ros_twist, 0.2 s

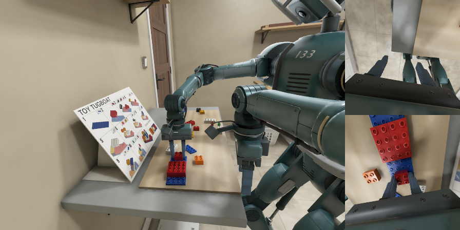R 485 -18 35, 0 0 -100, 100 -3 0, 31. L 302 193 92, 0 1 -100, -21 -98 -1, 76. Base. Camera 437 571 401, 9 -94 -32, -99 -7 -7

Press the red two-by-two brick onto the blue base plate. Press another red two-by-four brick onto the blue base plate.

right_twist: {linear: {x: 0.000, y: 0.000, z: 0.000}, angular: {x: -0.01, y: -0.01, z: 0.00}}
right_gripper: {position: 0.046}
left_twist: {linear: {x: 0.000, y: 0.000, z: 0.000}, angular: {x: 0.00, y: 0.00, z: 0.00}}
left_gripper: {position: 0.076}
cmd_vel: {linear: {x: 0.000, y: 0.000}, angular: {z: 0.00}}
